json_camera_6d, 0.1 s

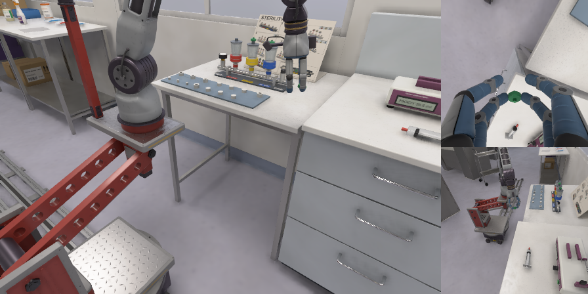R 228 -189 795, 16 82 55, 20 -57 80, 36, tips 19 -26 146, 18 26 147, -18 18 148, -18 -19 148. Base. Camera 1316, 0 -83 -55
{"arm": {"position": [0.228, -0.189, 0.795], "rotation": [-0.967, 0.015, 0.256, 0.202, -0.571, 0.796], "gripper": 0.036, "thumb": [0.019, -0.026, 0.146], "index": [0.018, 0.026, 0.147], "middle": [-0.018, 0.018, 0.148], "ring": [-0.018, -0.019, 0.148]}, "base": [0.000, 0.000, 0.000]}

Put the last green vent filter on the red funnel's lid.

{"arm": {"position": [0.232, -0.254, 0.829], "rotation": [-0.980, 0.113, 0.163, 0.070, -0.571, 0.818], "gripper": 0.036, "thumb": [0.019, -0.026, 0.146], "index": [0.018, 0.026, 0.147], "middle": [-0.018, 0.010, 0.145], "ring": [-0.018, -0.010, 0.145]}, "base": [0.000, 0.000, 0.000]}
